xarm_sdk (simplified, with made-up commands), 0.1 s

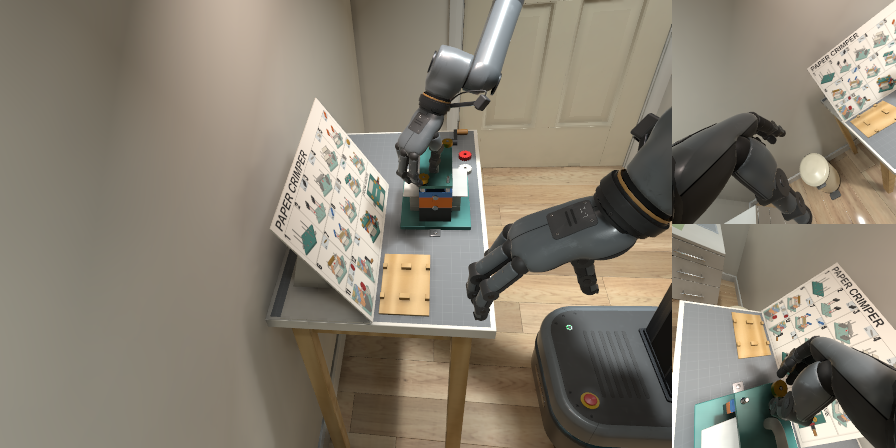R 586 -42 949, -9 -8 -99, 75 65 -12, 30, tips 17 23 123, 26 70 125, 6 70 124, -13 40 67. L 478 427 1159, 0 0 -100, -100 -1 0, 96, tips 17 13 122, 29 -106 123, 6 -107 125, -18 -107 121. Base. Camera 604 778 1609, 17 -70 -69, -99 -10 -14
right.set_servo_cartesian([586.1, -41.9, 949.2, -173.3, 0.1, 131.0])
right.set_gripper_position(265)
right.move_thumb(17.0, 23.4, 123.4)
right.move_index(25.6, 70.0, 124.7)
right.move_middle(5.6, 69.7, 124.5)
right.move_ring(-13.1, 40.2, 66.6)
left.set_servo_cartesian([478.1, 426.6, 1158.7, 179.9, -0.2, -89.3])
left.set_gripper_position(850)
left.move_thumb(16.9, 12.7, 122.0)
left.move_index(29.1, -106.0, 123.5)
left.move_middle(5.6, -106.9, 124.6)
left.move_ring(-18.0, -107.0, 121.0)
base.move(0.0, 0.0, 0.0)

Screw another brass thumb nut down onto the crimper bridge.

right.set_servo_cartesian([587.4, -41.0, 951.2, -171.8, -0.2, 150.5])
right.set_gripper_position(266)
right.move_thumb(17.0, 22.9, 123.4)
right.move_index(26.0, 69.6, 124.7)
right.move_middle(5.6, 69.4, 124.4)
right.move_ring(-13.2, 40.2, 66.7)
left.set_servo_cartesian([478.0, 427.0, 1158.5, 180.0, -0.2, -89.3])
base.move(0.1, 0.0, 0.0)
